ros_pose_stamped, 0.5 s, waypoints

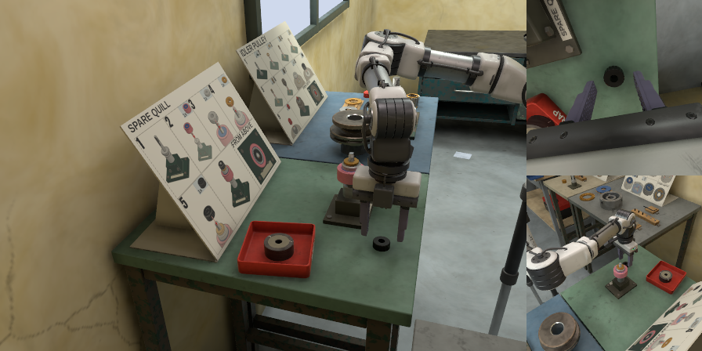R 640 270 37, 1 0 -100, -94 35 0, 54. Camera 820 976 545, 4 -88 -47, -100 -2 -6
pose: {position: {x: 0.6403, y: 0.2696, z: 0.0368}, orientation: {x: -0.570, y: 0.822, z: 0.000, w: 0.003}}
gripper: {position: 0.0544}

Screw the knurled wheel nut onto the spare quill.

pose: {position: {x: 0.6407, y: 0.2702, z: 0.0157}, orientation: {x: -0.570, y: 0.822, z: 0.000, w: 0.004}}
gripper: {position: 0.0474}
